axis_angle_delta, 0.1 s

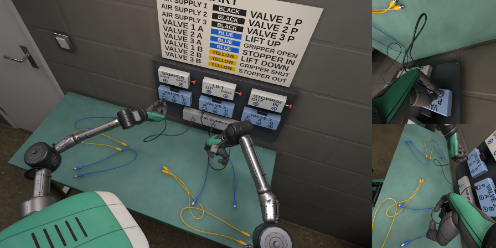R 527 -205 223, -24 -22 -95, 45 84 -31, 12, tips 17 28 106, 17 67 108, 6 43 74, -10 40 66, -21 39 59. L 721 107 233, 100 -1 0, 1 59 81, 0, tips 13 -44 124, 23 -48 124, 6 -61 126, -10 -43 56, -22 -42 51. Base. Camera 40 -258 1104, 56 20 -80, 33 -94 -1

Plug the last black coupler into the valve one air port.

right position: 0.2 0.0 -0.1; rotation: 0.04 1.00 -0.02 0.1; index: 0.0 0.0 0.0; middle: 0.0 0.0 0.0; ring: 0.0 0.0 0.0; little: 0.0 0.0 0.0
left position: 0.9 0.1 -0.1; rotation: 0.25 0.06 0.97 0.2; thumb: 0.3 -0.6 -0.2; index: -0.1 0.1 -0.1; middle: 0.0 0.7 -0.3; ring: 0.0 0.1 0.2; little: 0.1 0.1 0.0
base: 0.0 0.0 0.0
